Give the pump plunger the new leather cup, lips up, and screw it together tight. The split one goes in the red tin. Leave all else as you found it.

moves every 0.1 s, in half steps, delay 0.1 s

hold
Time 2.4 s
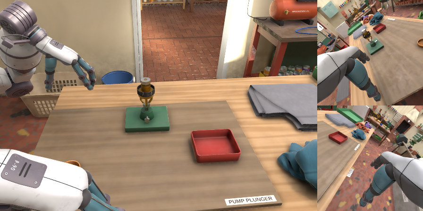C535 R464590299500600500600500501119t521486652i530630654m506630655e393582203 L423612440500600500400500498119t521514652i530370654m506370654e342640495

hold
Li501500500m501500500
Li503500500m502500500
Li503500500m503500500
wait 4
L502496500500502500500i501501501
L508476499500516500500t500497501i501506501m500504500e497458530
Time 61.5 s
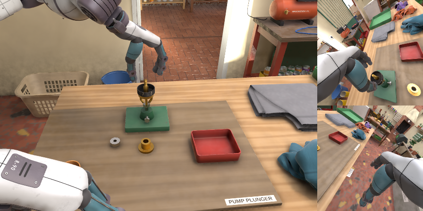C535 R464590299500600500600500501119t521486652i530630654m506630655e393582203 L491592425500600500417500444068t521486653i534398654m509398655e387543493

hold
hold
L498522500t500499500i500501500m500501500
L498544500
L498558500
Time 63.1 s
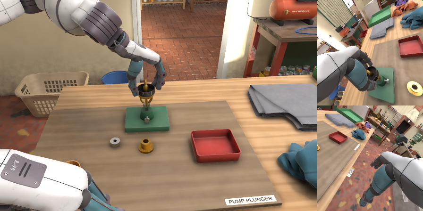C535 R464590299500600500600500501119t521486652i530630654m506630655e393582203 L490606425501600500417501444055t521481653i534405655m509406655e387548494

Lt500503500i500511500m500507500
Lt500497500i499499500m500501499
Lt501490499i499498499m500500498
Lt501489499
Lt501489499i500503500m500503499
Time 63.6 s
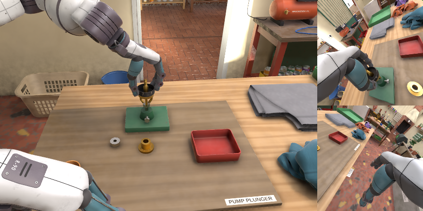C535 R464590299500600500600500501119t521486652i530630654m506630655e393582203 L490606425501600500417501444051t521480653i533409654m509410654e387548494

Lt500491499i500504500m500505499
Lt500492499
hold
L500500500
L500488500
L500468500
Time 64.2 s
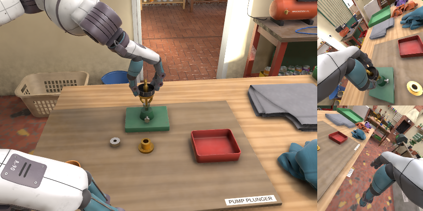C535 R464590299500600500600500501119t521486652i530630654m506630655e393582203 L490606425501600500417501444049t521479653i534409655m509410654e387548494

L500448500
L500440500e497474494
L502442498
L507448495500498500500
L526460481
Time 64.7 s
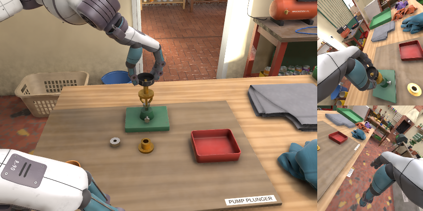C535 R464590299500600500600500501119t521486652i530630654m506630655e393582203 L490593425501600500417501444049t521479653i534409655m509410654e387543493

L552478464
L577498449e565482436
L590512439
L593522435500498500500
L591532435
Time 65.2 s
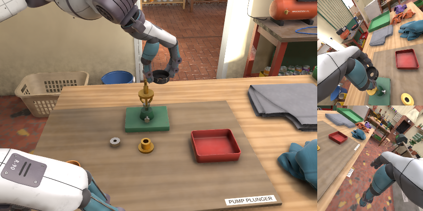C535 R464590299500600500600500501119t521486652i530630654m506630655e393582203 L506590414500600500418500443049t521479653i534409655m509410654e403540477

L591540435e569510416
L589546437
L588552440
L584560442
L576570447e551536420
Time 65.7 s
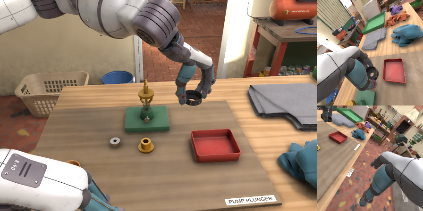C535 R464590299500600500600500501119t521486652i530630654m506630655e393582203 L529601398499600500418499443049t521479653i534409655m509410654e419546456

L569578452500498496500e545538422
L552578466e534540442
L530572478e522538465
L513550492
hold
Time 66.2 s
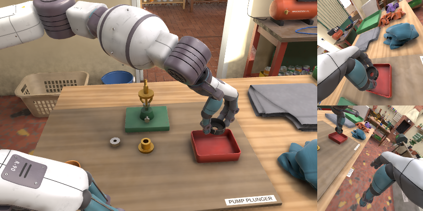C535 R464590299500600500600500501119t521486652i530630654m506630655e393582203 L542619389499600500419499442049t521479653i534409655m509410654e427554443

L500504502
hold
hold
hold
hold
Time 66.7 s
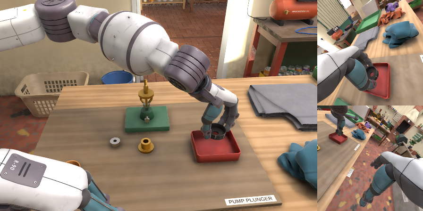C535 R464590299500600500600500501119t521486652i530630654m506630655e393582203 L542620389501600500419500442049t521479653i534409655m509410654e427555443

L497520490m500503500
L496540482
L496558484502500502500
L499556494
L500550500e504520496
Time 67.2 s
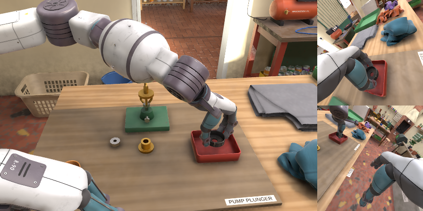C535 R464590299500600500600500501119t521486652i530630654m506630655e393582203 L541628386500600500419500442049t521479653i534409655m509410655e428560441

L500536502t500494499i500502499m500503499e502512498
L500516500t500498500i500501500m500501500
Lt500501500i500499500m500499500
hold
Lt500501500i500499500m500499500
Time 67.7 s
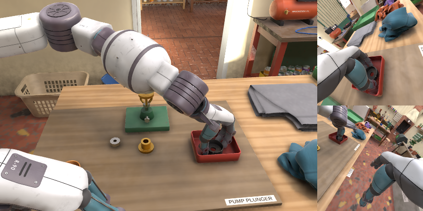C535 R464590299500600500600500501119t521486652i530630654m506630655e393582203 L541635386500600500419500442052t521480653i534408655m509408655e428561441

Lt500501500i500499500m500499500
Lt500503500i500497500m500497500
L500500500t500507500i500492500m500492500
Lt500505500i500493500m500493499
Lt500501500i500496500
